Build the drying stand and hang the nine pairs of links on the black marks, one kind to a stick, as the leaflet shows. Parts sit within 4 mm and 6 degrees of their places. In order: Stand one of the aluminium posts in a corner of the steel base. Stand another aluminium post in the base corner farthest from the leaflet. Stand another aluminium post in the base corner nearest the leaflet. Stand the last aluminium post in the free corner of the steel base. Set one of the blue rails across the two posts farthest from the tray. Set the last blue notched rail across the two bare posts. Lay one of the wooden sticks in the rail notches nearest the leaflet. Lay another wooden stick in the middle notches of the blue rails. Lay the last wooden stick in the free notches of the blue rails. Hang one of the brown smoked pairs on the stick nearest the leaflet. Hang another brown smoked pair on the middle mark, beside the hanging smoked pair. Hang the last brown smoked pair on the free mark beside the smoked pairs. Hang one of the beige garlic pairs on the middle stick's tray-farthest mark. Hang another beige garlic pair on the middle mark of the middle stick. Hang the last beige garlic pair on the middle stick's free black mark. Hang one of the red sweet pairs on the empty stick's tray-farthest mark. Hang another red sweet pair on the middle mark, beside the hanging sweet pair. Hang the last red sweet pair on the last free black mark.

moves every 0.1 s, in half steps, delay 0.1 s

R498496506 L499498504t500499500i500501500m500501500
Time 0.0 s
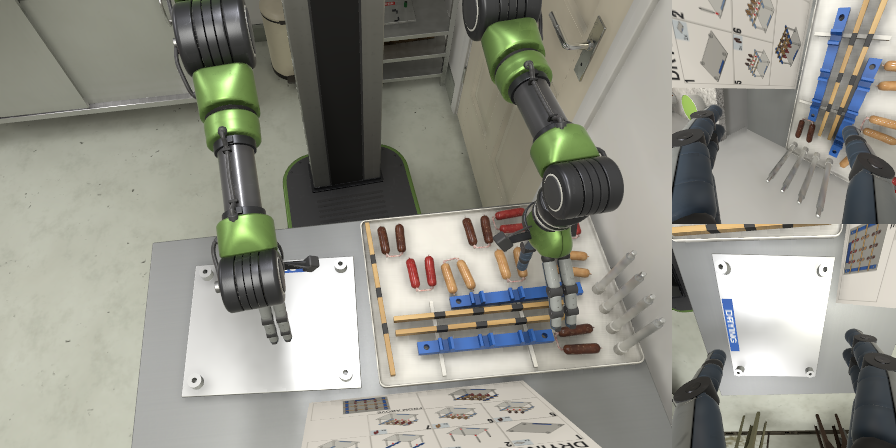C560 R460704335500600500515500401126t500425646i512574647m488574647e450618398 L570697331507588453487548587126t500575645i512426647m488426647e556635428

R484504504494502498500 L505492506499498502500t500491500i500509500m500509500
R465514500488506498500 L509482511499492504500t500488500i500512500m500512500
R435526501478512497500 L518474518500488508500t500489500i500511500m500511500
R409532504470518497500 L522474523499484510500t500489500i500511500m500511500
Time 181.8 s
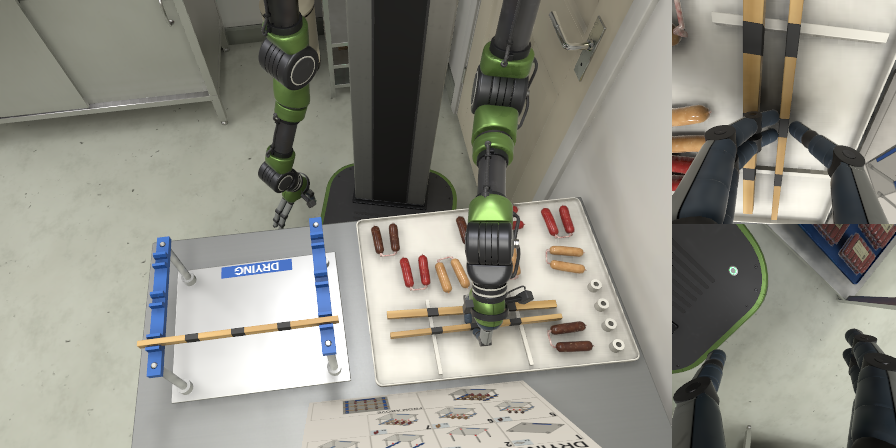C560 R448835456488599488431483430126t500425646i512574647m488574647e462695468 L554752335500600500509500400010t500514646i512487647m488487647e569693437

Lt500499499i500501499m500502499
Lt500496498i500503498m500504498
Lt500492496i500506497m500506496
L500494502t500491496m500507497
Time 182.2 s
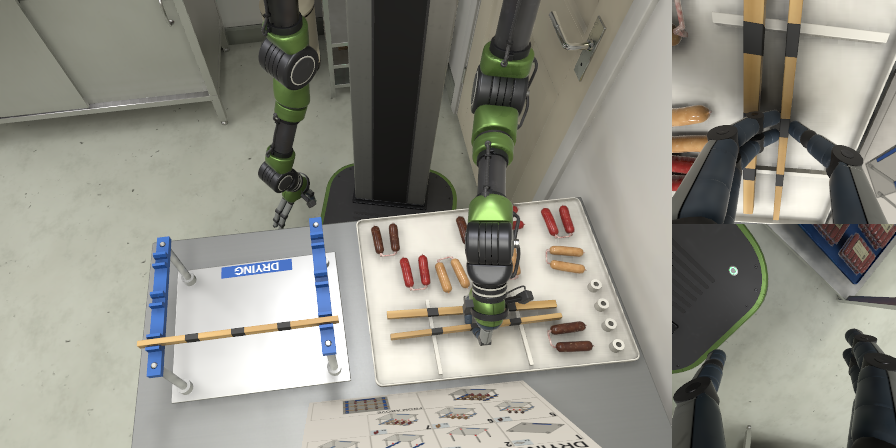C560 R448835456488599488431483430126t500425646i512574647m488574647e462695468 L554752335500600501509500400007t500513646i512488647m488489647e569693437

L500474502
L500448502i500507498
L496412502
L488384504
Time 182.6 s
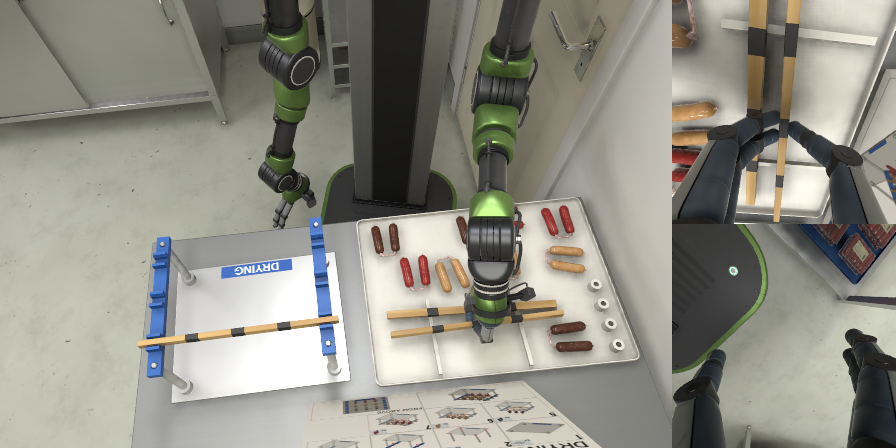C560 R448835456488599488431483430126t500425646i512574647m488574647e462695468 L554749335500600500509500400006t500512645i512489646m488489647e569693437

L472364509
L454358513500500500500
L430362517
L410372522
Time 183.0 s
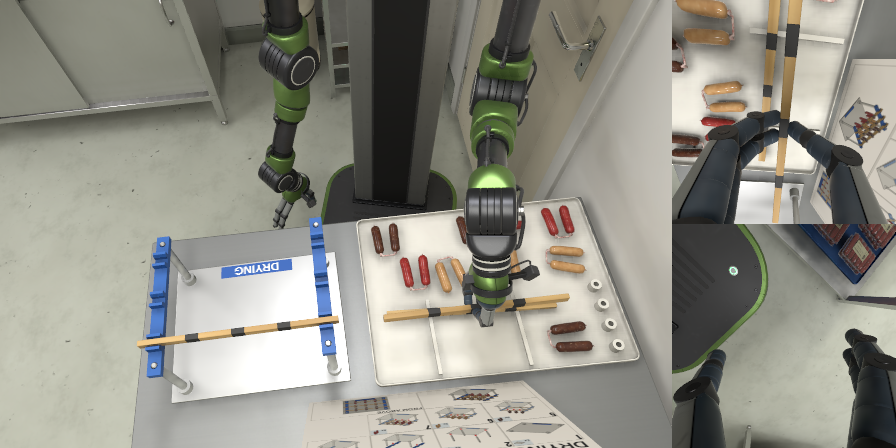C560 R448835456488599488431483430126t500425646i512574647m488574647e462695468 L549725336500600500509500400006t500512645i512489647m488489647e568693435

L390388526
L375404530
L363422535
L355438537
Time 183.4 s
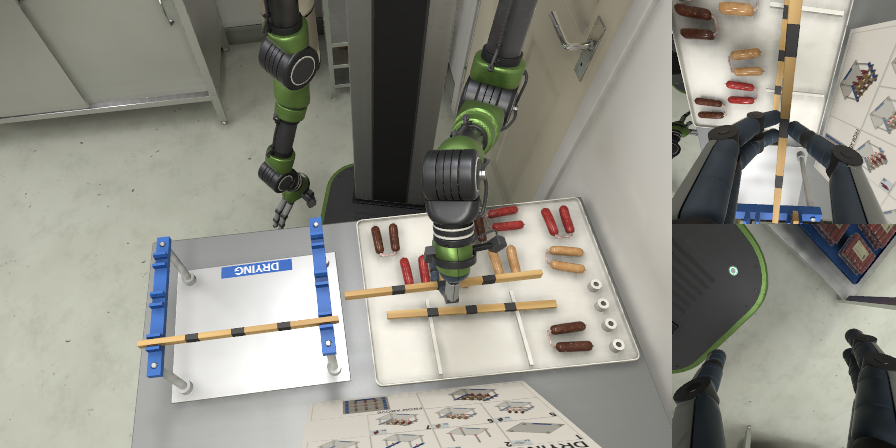C560 R448835456488599488431483430126t500425646i512574647m488574647e462695468 L533708340500600500509500400006t500512645i512489647m488489647e562691428

L351454537
L349466537500498502500
L347476537
L347484539
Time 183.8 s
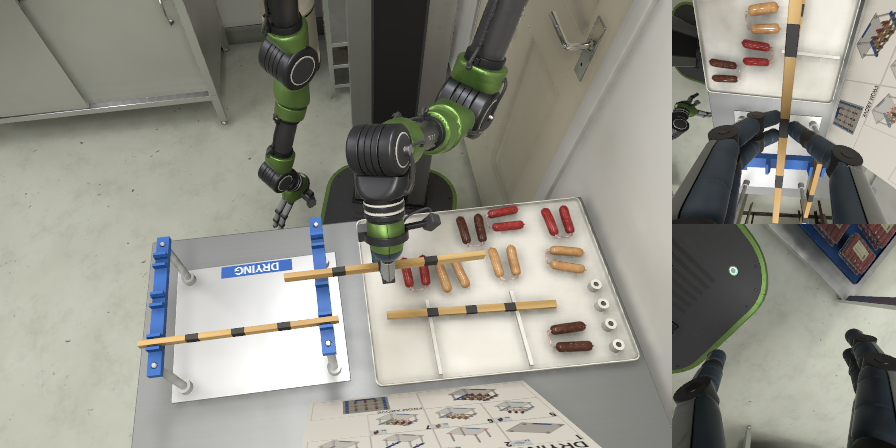C560 R448835456488599488431483430126t500425646i512574647m488574647e462695468 L504698346500600500509500400006t500512645i512489647m488489647e550687422

L345492539
L345498539
L345504539
L349508537
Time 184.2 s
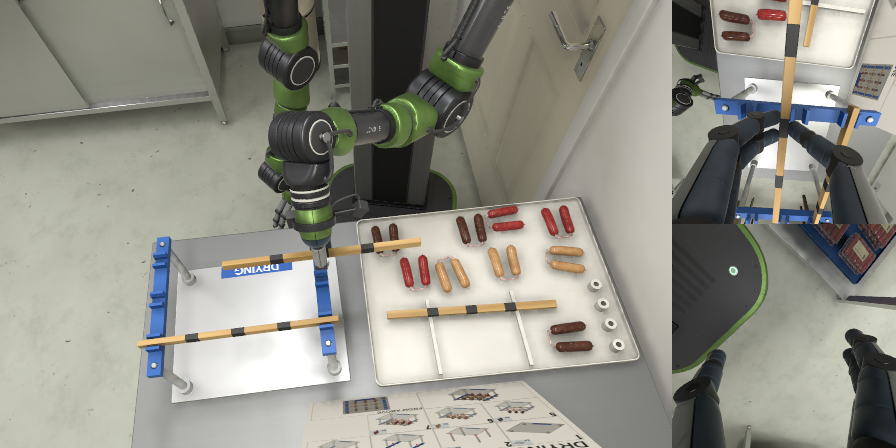C560 R448835456488599488431483430126t500425646i512574647m488574647e462695468 L480697352500600500510500400006t500512645i512489647m488489647e536681420

L359512535500498500500
L371514532
L391514528
L410512524
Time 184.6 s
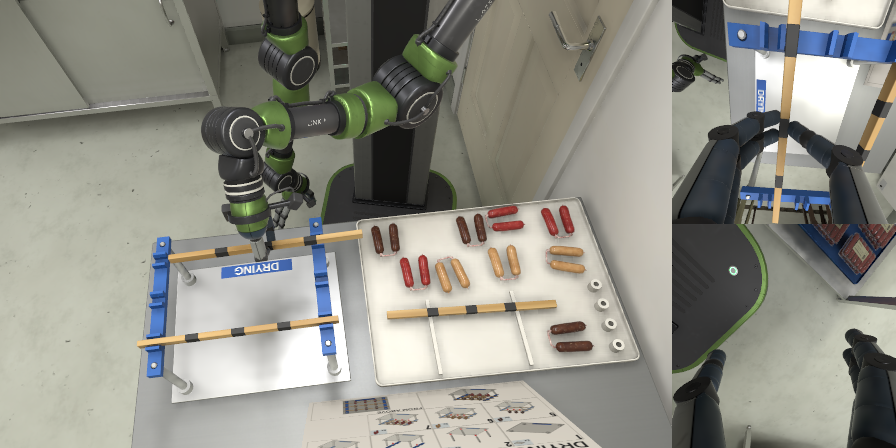C560 R448835456488599488431483430126t500425646i512574647m488574647e462695468 L452700358501600500511500401006t500512645i512489647m488489647e521672419

L434510517
L454508513
L474504508
hold
